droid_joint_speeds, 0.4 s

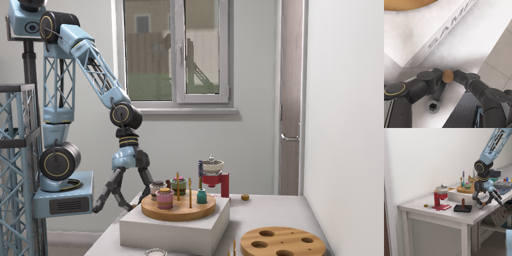R joints 8 0 -45 136 -29 26 142, 307 -423 33, 3 -40 -92, -98 -17 4, 13, tips 0 -20 175, 30 110 168, 0 17 177, -30 110 169. Torso joints 303. Camera 222 -1555 417, 23 96 -14, 97 -23 -1

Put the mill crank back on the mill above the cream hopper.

[-0.05, -0.31, 0.06, -0.18, 0.03, 0.37, -0.35, 1.00, 0.000, 0.002, 0.001, 0.000, -0.023, 0.013, 0.000, 0.000, 0.000, 0.000, -0.014, 0.009, 0.000]
